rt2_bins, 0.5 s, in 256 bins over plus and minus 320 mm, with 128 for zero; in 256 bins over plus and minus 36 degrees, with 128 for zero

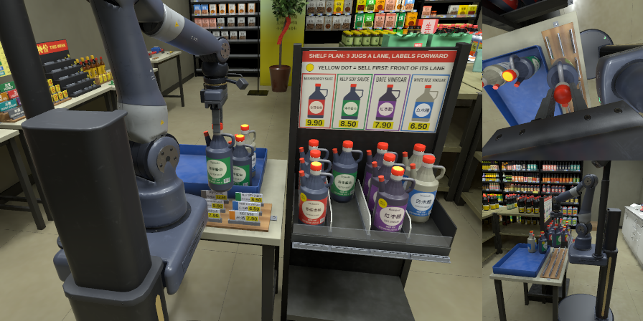R 311 -105 312, 0 0 -100, -100 -4 0, 30. Base. Camera -583 -334 642, 89 16 -44, 17 -99 -2

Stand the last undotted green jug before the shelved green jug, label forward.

0 127 127 128 128 128 128 255 98 96 128
